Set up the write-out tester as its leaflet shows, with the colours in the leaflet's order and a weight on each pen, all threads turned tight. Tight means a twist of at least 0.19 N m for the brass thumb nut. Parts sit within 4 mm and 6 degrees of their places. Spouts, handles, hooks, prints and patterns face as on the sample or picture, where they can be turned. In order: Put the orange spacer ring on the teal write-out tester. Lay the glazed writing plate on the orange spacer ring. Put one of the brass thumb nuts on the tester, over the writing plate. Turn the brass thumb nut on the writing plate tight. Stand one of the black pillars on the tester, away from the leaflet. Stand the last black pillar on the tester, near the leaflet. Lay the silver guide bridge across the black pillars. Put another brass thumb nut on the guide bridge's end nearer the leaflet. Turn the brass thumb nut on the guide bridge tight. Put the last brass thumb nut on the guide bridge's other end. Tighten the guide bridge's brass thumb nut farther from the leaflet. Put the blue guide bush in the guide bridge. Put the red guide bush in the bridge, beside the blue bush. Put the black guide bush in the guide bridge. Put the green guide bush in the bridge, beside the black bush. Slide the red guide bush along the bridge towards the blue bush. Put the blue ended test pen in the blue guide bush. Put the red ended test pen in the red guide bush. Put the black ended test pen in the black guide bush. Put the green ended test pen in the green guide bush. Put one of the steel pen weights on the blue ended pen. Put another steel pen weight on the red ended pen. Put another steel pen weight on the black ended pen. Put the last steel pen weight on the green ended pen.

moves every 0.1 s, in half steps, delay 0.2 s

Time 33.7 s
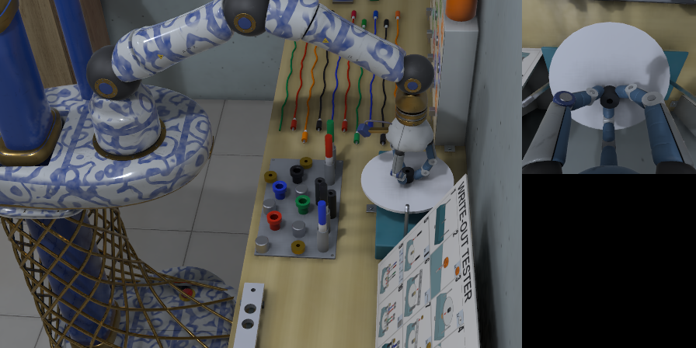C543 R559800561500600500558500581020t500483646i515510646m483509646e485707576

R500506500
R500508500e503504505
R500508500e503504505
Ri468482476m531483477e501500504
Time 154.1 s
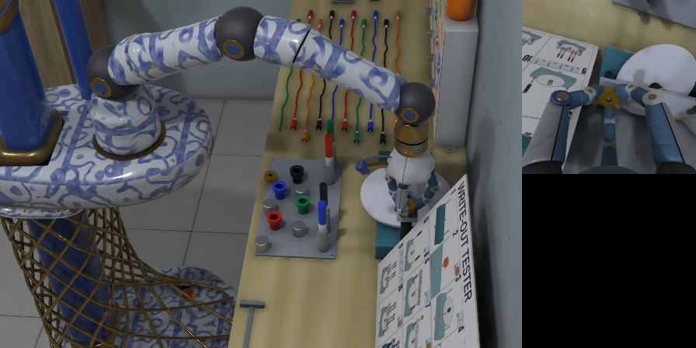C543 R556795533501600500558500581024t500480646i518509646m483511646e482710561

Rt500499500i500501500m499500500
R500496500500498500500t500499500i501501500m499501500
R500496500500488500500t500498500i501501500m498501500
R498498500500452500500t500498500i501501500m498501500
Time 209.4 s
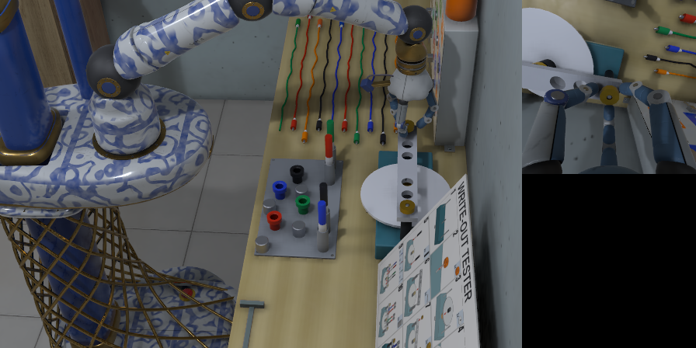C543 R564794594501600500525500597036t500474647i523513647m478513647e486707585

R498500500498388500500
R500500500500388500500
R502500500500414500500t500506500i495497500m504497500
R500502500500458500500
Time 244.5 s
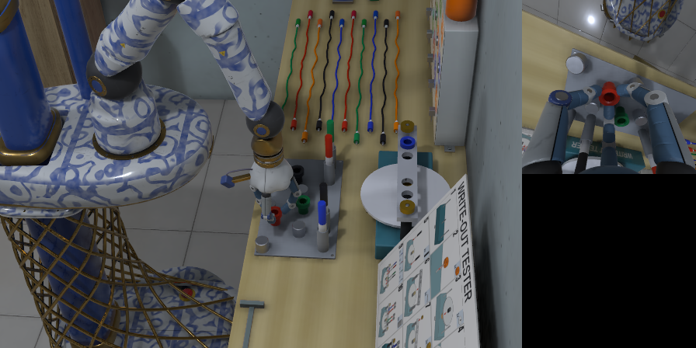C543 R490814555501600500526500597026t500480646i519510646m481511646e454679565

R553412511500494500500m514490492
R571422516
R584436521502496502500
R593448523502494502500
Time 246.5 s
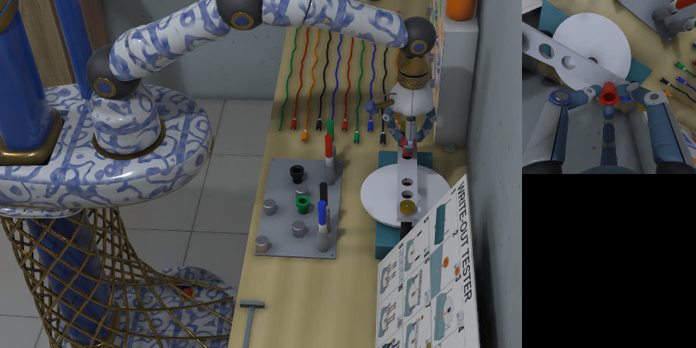C543 R561788573500600500512500599026t500480646i518510646m481510646e483703575

hold
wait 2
R500500500
R500506500
R500510500
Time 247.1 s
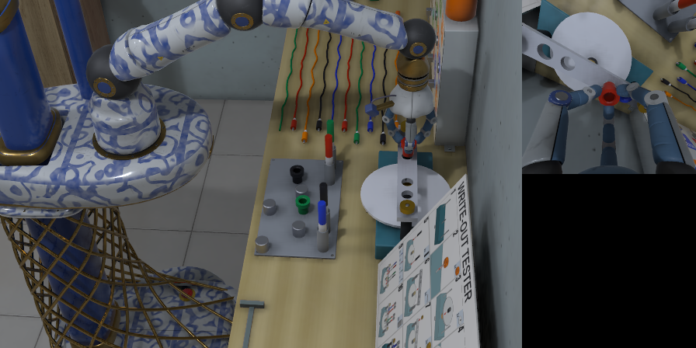C543 R561789573500600500512500599026t500480646i518510646m481510646e483703575

R498512500
R498512500
R500512500
R500512500
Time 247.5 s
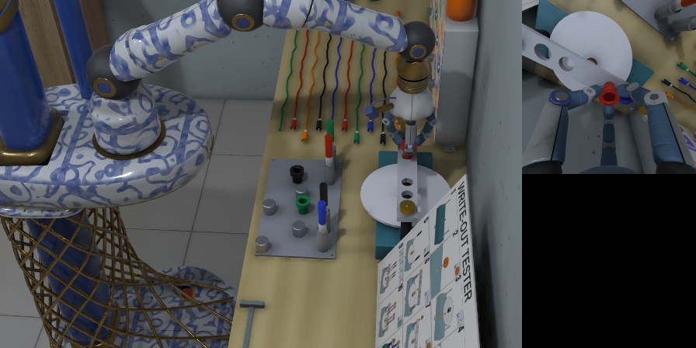C543 R561791573501600500512500599026t500480646i518510646m481511646e483704575

R500510500
R500510500
R500512500
R500508500
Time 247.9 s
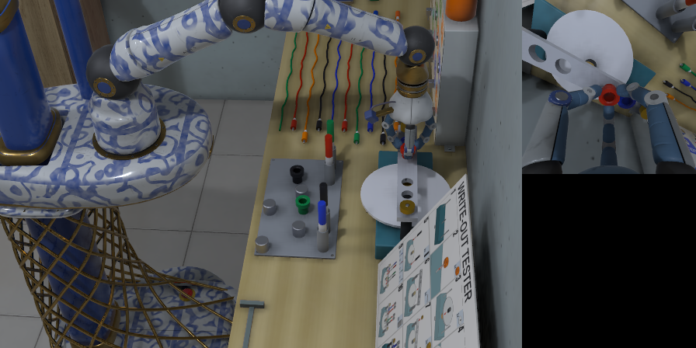C543 R561793573500600500512500599026t500480646i518510646m481511646e484705575

R500504500
R500500500
hold
hold
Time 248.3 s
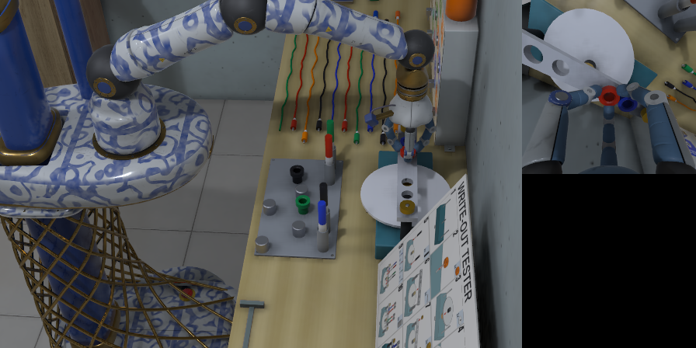C543 R561795573500600500512500599026t500480646i518510646m481511646e484706574

Rt500506498i492496497m508495497
Rt500501500i499500500m501500500
Rt500499500i501500500m499500500
Rt500499500i501501500m499501500
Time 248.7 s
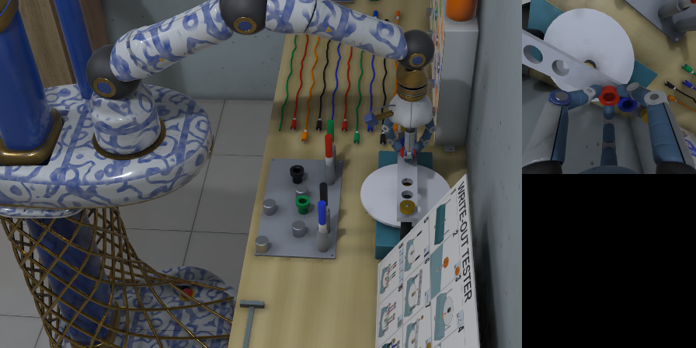C543 R561795573500600500512500599028t500479646i519511646m481511646e484706574

Rt500498499i501501499m499501499
Rt500497499i502501499m498501499
Rt500495500i504503500m496502500
Rt500495501
hold
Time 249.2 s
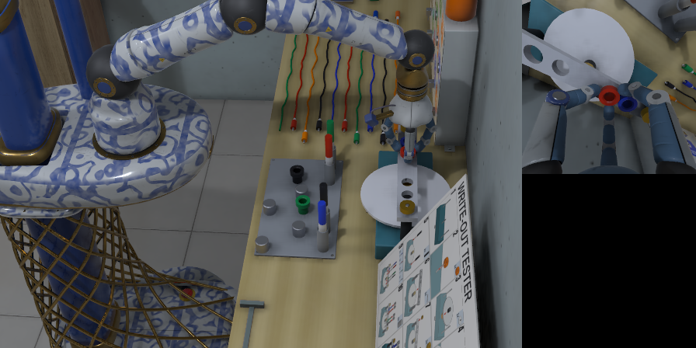C543 R561795573500600500512500599033t500476646i521512646m478512646e484706574

hold
Rt500499500i501500500m499501500
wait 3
R498486500t500498500i502501500m498501500
R490472502500502500500
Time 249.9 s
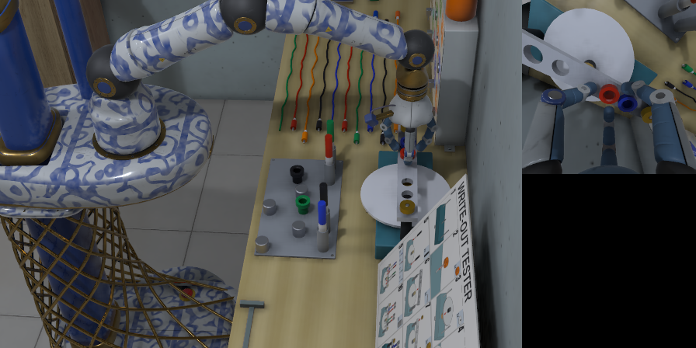C543 R561795573500600500512500599042t500471646i525514646m475514646e484706574

R465462509500504500500
R438460517500506500500
R417462524500506500500
R404468528500506502500
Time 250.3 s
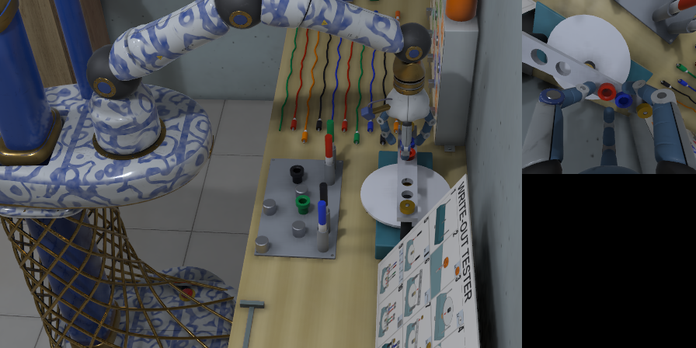C543 R556789575501600500514500599045t500469646i526515646m473515646e478696575

R398476530500508502500
R396482530500508502500
R396490530502508502500
R396500530502508502500
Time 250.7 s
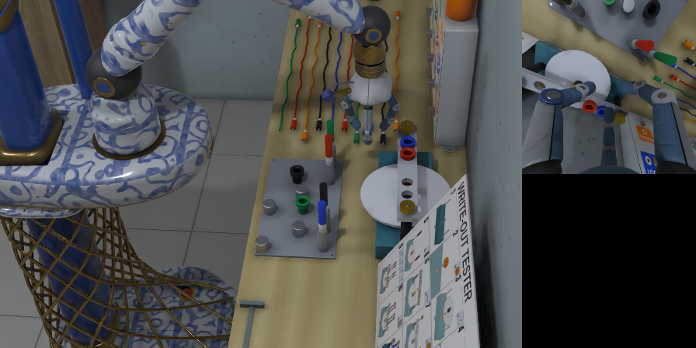C543 R536783580501600499519500598046t500469646i527515646m473515646e462680579

R400522529500508502500
R408542530500508502500
R425566524500506502500
R444584516500506502500
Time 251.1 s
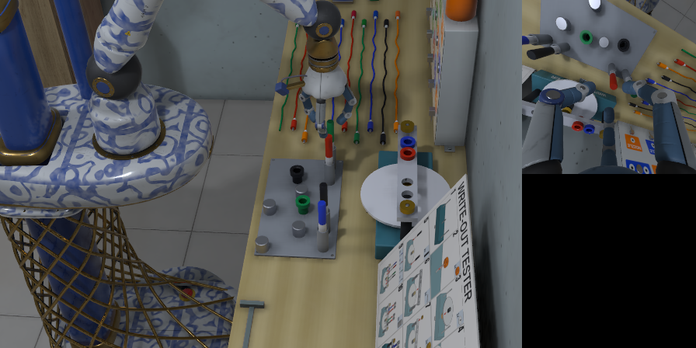C543 R514786587502600500525500597046t500469646i527515646m473515646e449672583

R463590510500506502500
R479584506500506502500
R489572504500506500500
R496558501
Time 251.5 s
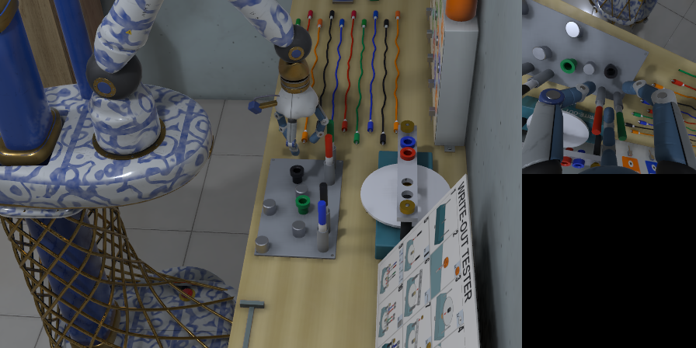C543 R504803590501600500530500596046t500469646i527515646m473515646e457676583

R498538500500502500500
R500522500
R500510500
R500504500
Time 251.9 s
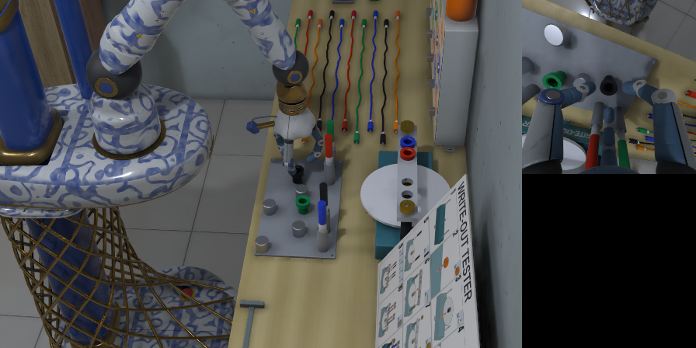C543 R503814590500600500532500595046t500469646i527515646m473515646e464681583

R500502498
hold
R500500500
hold
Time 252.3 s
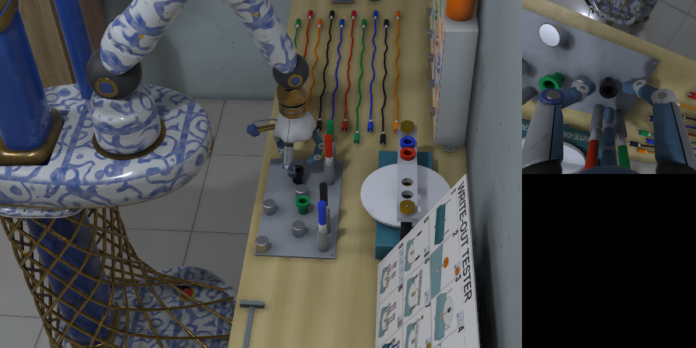C543 R503816590501600500532500595046t500469646i527515646m473515646e465682583

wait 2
R500502500
R500506500
R500508500
R500510500
R500510500
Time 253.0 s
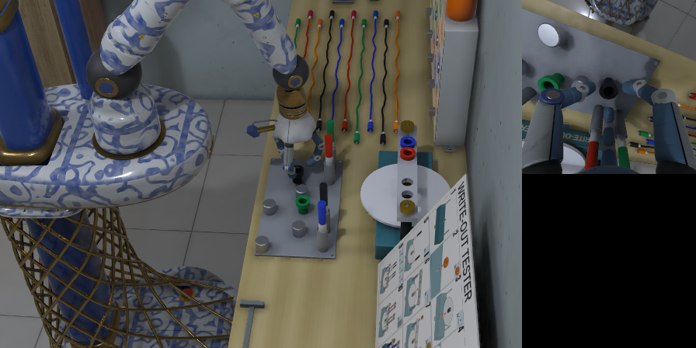C543 R503817590501600500532500595046t500469646i527515646m473515646e465682583

R500510500
R500510500
R500510500
R500508500
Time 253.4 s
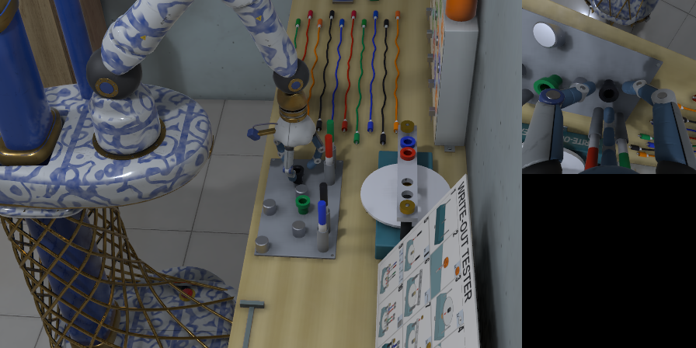C543 R503819590501600500532500595046t500469646i527515646m473515646e467684584

hold
hold
Rt500502500i498499500m502499500
Rt500505500i496498500m504498500
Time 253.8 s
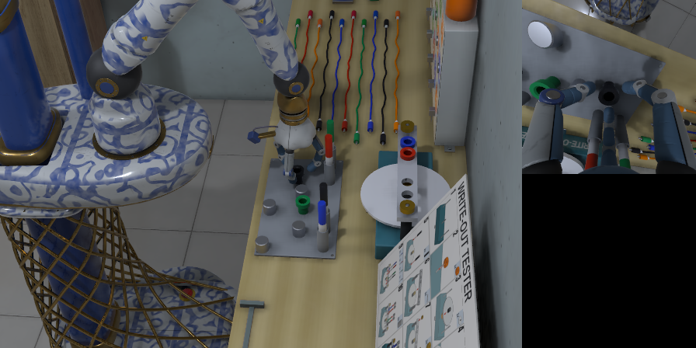C543 R503820590501600500532500595046t500469646i527515646m473515646e468684584

hold
Rt500505500i496498500m504498500
Rt500505500i496498500m504498500
Rt500505500i496498500m504498500
Rt500505500i496498500m504498500
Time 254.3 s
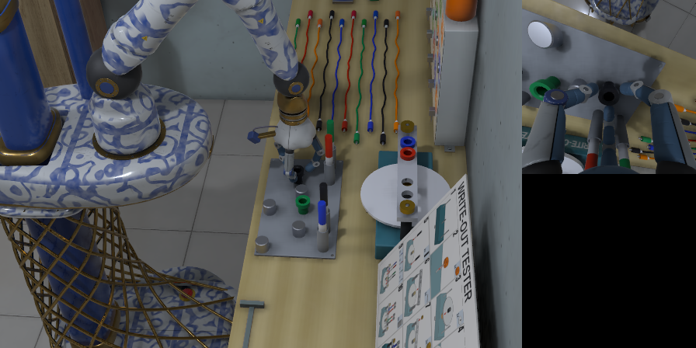C543 R503820590501600500532500595035t500475646i522513646m477513646e468684584

Rt500505500i496498500m504498500
Rt500502499i497498499m503498499
Rt500507496i490494495m509494495
Rt500511494i484491491m515490491
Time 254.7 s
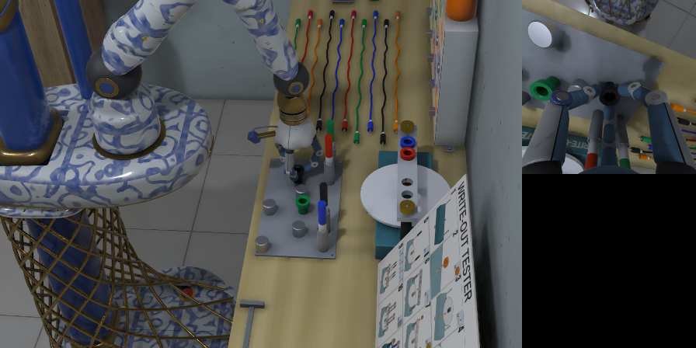C543 R503820590501600500532500595029t500480647i520512647m480512647e468684584

Rt500512494i484491491m515491491
Rm514491493
Ri485492493
hold
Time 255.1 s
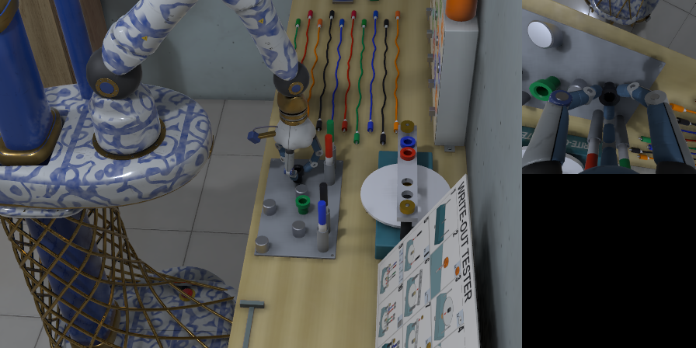C543 R503820590501600500532500595026t500480646i519511646m482511645e468684584

hold
hold
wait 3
R500486500
R500468500
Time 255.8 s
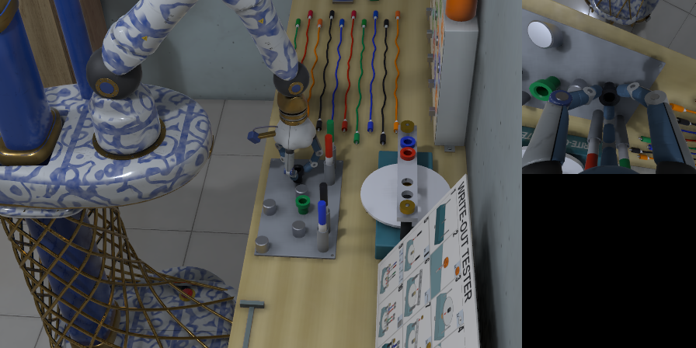C543 R503820590501600500532500595026t500480646i519511646m481511646e468684584

R500440500500506500500
R504418497500512500500
R507404494500516500500
R514398489500518500500
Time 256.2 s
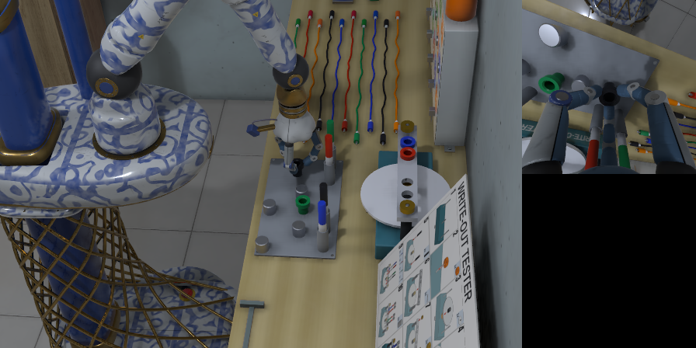C543 R503811590501600500535500594026t500480646i519511646m481511646e459678583

R523396483500518502500
R531400473500520502500
R545412462500520502500
R557426451500518500500
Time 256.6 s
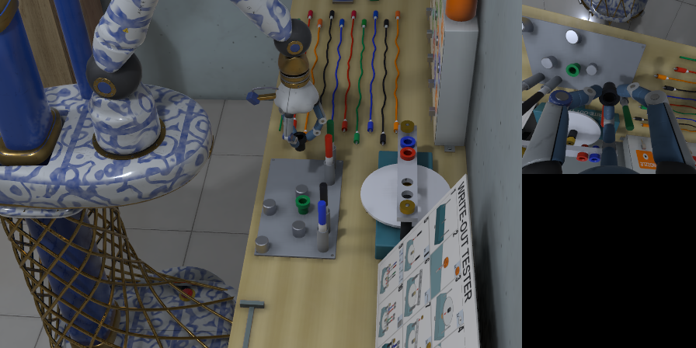C543 R506789587501600500546500589026t500480646i519511646m481511646e446670584

R569450440500518500500
R578472433500520500500
R583496429500520500500
R583512429500518500500
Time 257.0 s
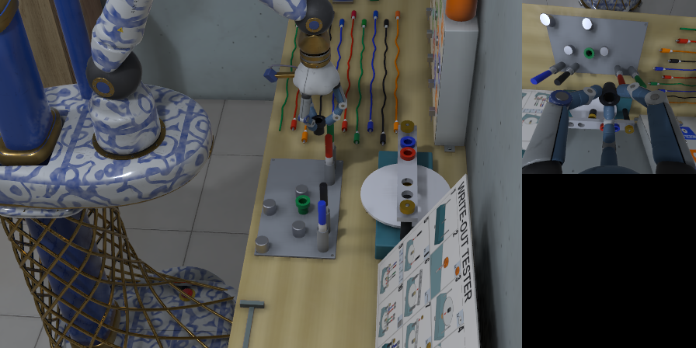C543 R519775576501600500559500581026t500480646i518511646m481511646e450673580

R581520430500518498500
R581522430500520498500
R580524432498520498500
R576526435498518498500
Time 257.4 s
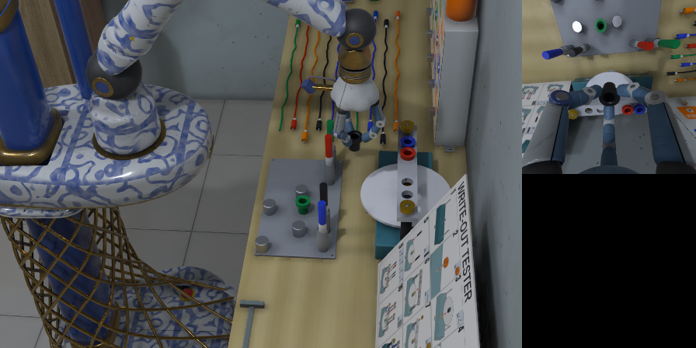C543 R537777562500600501569499572026t500480646i518511646m481511646e465684573

R568526443500516498500
R557526451500514498500
R541526463498510498500
R528526476498508498500
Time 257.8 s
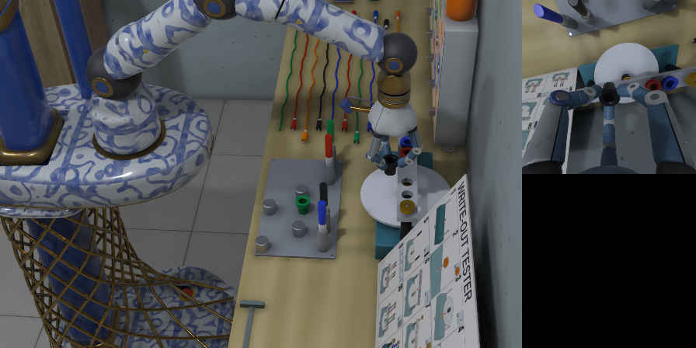C543 R552782549500600501578500563026t500480646i518511646m481511646e478699567

R514522489500504498500
R505518497
R500512500
R500506500
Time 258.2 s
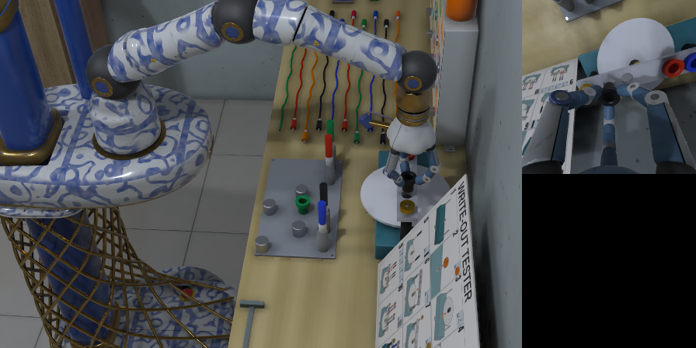C543 R557787544500600500581500559026t500480646i518511646m481511646e481705566

hold
R500500500
hold
hold
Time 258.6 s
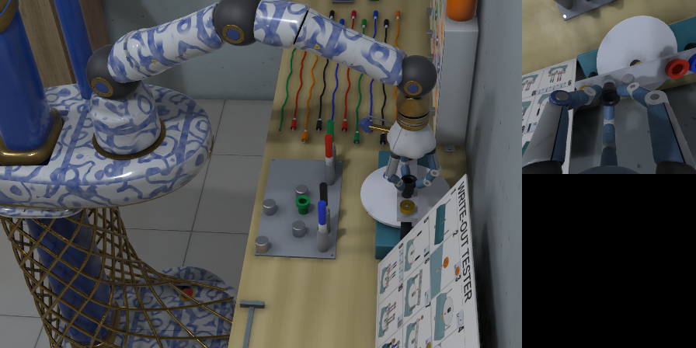C543 R557789544501600500581499559026t500480646i518511646m481511646e481705566

R498500500
hold
R498504500
R498508500
R500510500
R500510500
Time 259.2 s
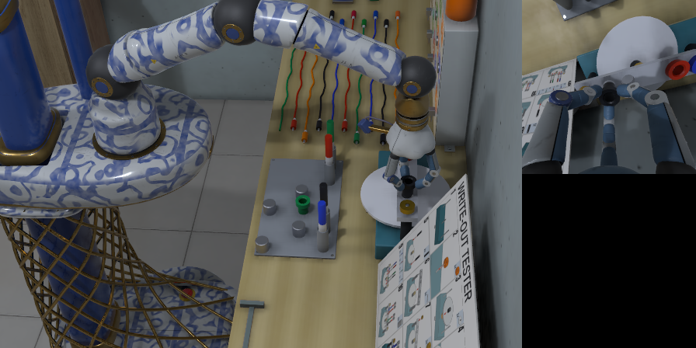C543 R557790544501600500581499559026t500480646i518511646m481511646e481705566

R500510500
R500510500
R500510500
R500510500
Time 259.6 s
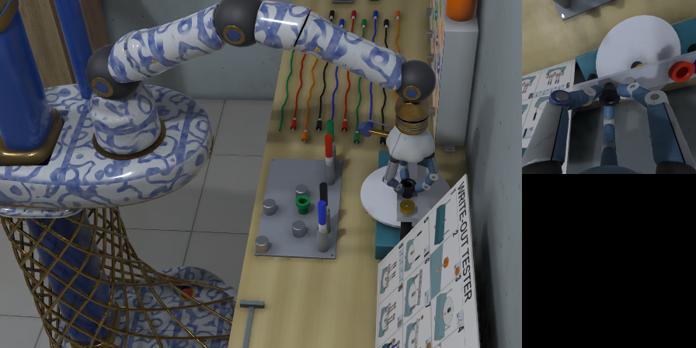C543 R557792544501600500581499559026t500480646i518511646m481511646e482706565

R500510500
R500512500
hold
R500504500
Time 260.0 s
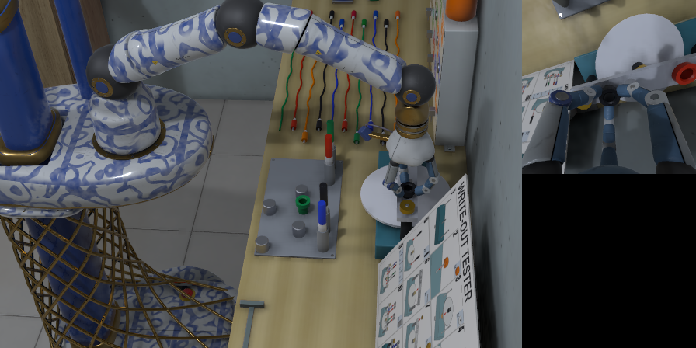C543 R557794544501600500581499559026t500480646i518511646m481511646e482707565

hold
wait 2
Rt500506498i492495497m507496497
Rt500499500i499500500m501500500
Ri501500500m499500500
